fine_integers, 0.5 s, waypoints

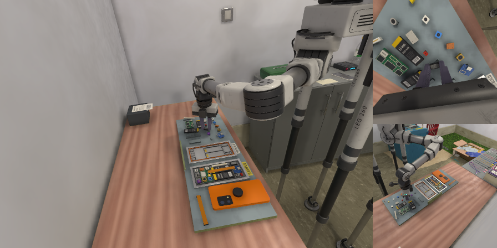R 614 -123 34, -1 0 -100, -88 48 0, 23. Base. Camera 750 642 544, -5 -85 -53, -99 12 -11
61381,-12341,3372,15999,-26950,-7,2312,0,0,0

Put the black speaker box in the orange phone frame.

60256,-9441,4950,17389,-26077,12,1886,-16,5,0
